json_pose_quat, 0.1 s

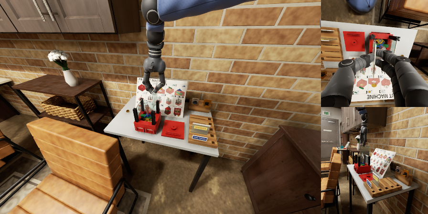R 682 76 295, 1 7 -100, 16 98 7, 0, tips 0 -10 176, 15 10 178, -15 10 178. Base. Head 4 37. Camera 135 -3 585, 80 6 -60, 7 -100 -1
{"arm": {"position": [0.682, 0.076, 0.295], "rotation": [0.002, 0.081, 0.996, 0.037], "gripper": 0.000, "thumb": [0.000, -0.010, 0.176], "index": [0.015, 0.010, 0.178], "middle": [-0.015, 0.010, 0.178]}, "base": [0.000, 0.000, 0.000], "head": [0.071, 0.648]}

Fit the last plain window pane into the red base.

{"arm": {"position": [0.684, 0.074, 0.286], "rotation": [0.002, 0.082, 0.996, 0.039], "thumb": [0.000, 0.010, 0.166], "index": [0.015, -0.006, 0.170], "middle": [-0.015, -0.007, 0.170]}, "base": [0.000, 0.000, 0.001]}
